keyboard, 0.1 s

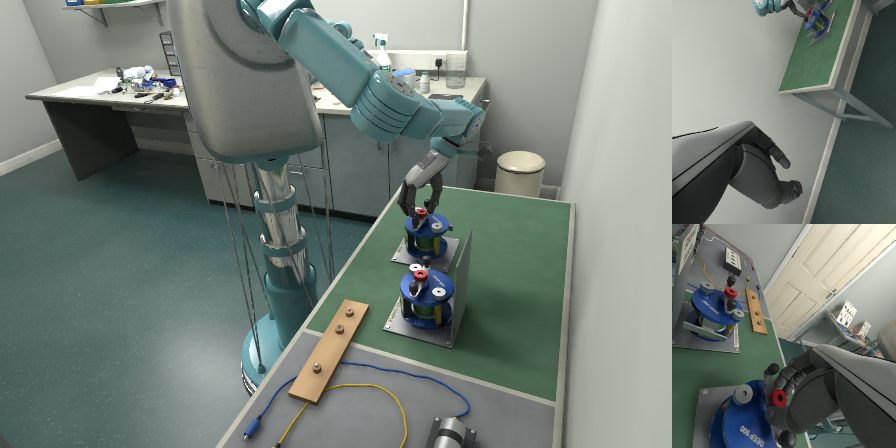R 150 536 876, 0 100 1, -94 1 -33, 27, tips 15 26 124, 24 68 126, 6 68 126. L 103 446 1568, 24 94 24, -70 0 72, 11, tips 16 -28 124, 16 -65 125, 6 -43 74. Base. Camera 656, -5 53 84, 100 9 0

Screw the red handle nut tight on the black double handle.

-
